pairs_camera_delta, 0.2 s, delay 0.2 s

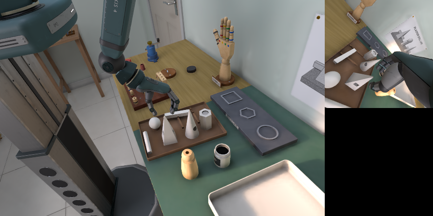R 3 9 685, 19 85 49, 98 -20 -3, 44, tips 15 17 125, 21 76 125, 4 76 125. Camera 602, -17 -74 -65

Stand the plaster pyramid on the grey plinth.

position x=+9 y=+41 z=+34 rotation rx=-0.1 ry=+0.1 rz=+0.1 grip=+1 thumb thumb_x=+0 thumb_y=+0 thumb_z=+0 index index_x=+0 index_y=+1 index_z=+0 middle middle_x=+0 middle_y=+1 middle_z=+0
